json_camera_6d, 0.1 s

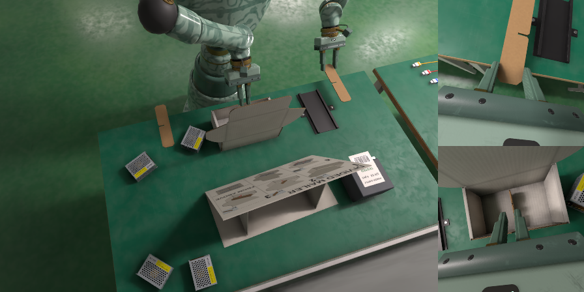R 91 -154 966, 14 84 52, -96 25 -14, 14. L 455 -328 1142, 14 89 43, -96 23 -15, 43. Base. Camera 1737, 3 -43 -90
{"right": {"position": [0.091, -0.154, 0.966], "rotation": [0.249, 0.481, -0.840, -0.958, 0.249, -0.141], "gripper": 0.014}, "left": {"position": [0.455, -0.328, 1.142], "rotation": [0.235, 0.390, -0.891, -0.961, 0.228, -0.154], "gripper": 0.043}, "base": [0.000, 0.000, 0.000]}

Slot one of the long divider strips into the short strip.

{"right": {"position": [0.091, -0.154, 0.966], "rotation": [0.249, 0.481, -0.841, -0.958, 0.249, -0.141], "gripper": 0.014}, "left": {"position": [0.455, -0.327, 1.140], "rotation": [0.234, 0.388, -0.892, -0.962, 0.228, -0.153], "gripper": 0.037}, "base": [0.000, 0.000, 0.000]}
